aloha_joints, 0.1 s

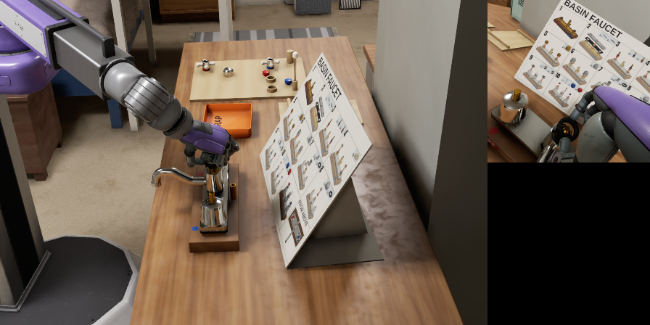R joints 44 85 174 39 -75 -64, 618 -369 117, -3 19 -98, 96 28 3, 12, tips 17 25 104, 17 71 106, 7 34 78, -8 29 70, -17 31 62. Torso joints 708. Camera 832 -1480 824, -11 84 -53, 99 11 -4
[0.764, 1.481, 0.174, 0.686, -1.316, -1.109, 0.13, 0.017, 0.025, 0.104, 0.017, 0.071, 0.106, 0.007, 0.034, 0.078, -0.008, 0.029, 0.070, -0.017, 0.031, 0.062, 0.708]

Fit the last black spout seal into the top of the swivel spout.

[0.766, 1.477, 0.173, 0.693, -1.309, -1.117, 0.00, 0.017, 0.028, 0.104, 0.017, 0.067, 0.104, 0.007, 0.034, 0.077, -0.008, 0.029, 0.069, -0.016, 0.032, 0.064, 0.708]
